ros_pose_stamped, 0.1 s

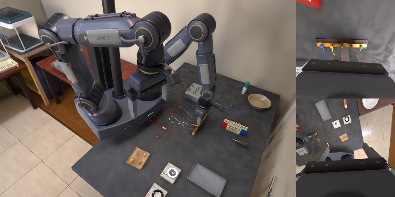R 415 -150 486, 0 0 -100, 0 -100 0, 110. L 361 279 53, 0 0 -100, 19 -98 0, 22. Base. Camera 723 -421 882, -56 48 -67, 64 77 1
right_pose: {position: {x: 0.4151, y: -0.1503, z: 0.4861}, orientation: {x: 1.000, y: 0.000, z: -0.001, w: 0.000}}
right_gripper: {position: 0.1100}
left_pose: {position: {x: 0.3611, y: 0.2789, z: 0.0531}, orientation: {x: -0.996, y: -0.094, z: -0.001, w: 0.002}}
left_gripper: {position: 0.0215}
base: {forward: 0.0000, left: 0.0000, turn_left: 0.000}

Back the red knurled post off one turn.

right_pose: {position: {x: 0.4149, y: -0.1500, z: 0.4862}, orientation: {x: 1.000, y: 0.000, z: -0.001, w: 0.001}}
left_pose: {position: {x: 0.3594, y: 0.2839, z: 0.0525}, orientation: {x: -0.987, y: 0.158, z: -0.001, w: 0.001}}
